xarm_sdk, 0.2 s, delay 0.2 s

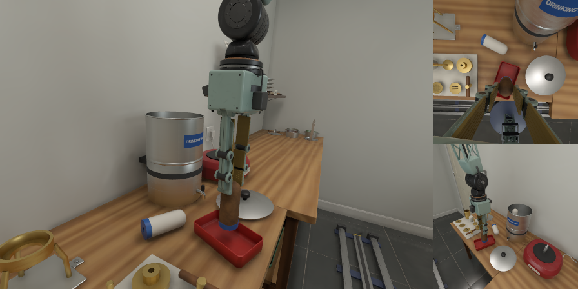R 583 53 172, 0 0 -100, -11 -99 0, 44. Camera 414 471 372, 44 -86 -25, -88 -47 6
arm.set_servo_cartesian([583.1, 53.3, 172.2, -179.8, 0.0, -6.6])
arm.set_gripper_position(214)

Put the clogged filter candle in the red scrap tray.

arm.set_servo_cartesian([582.4, 55.4, 153.7, -179.8, 0.0, -6.5])
arm.set_gripper_position(169)
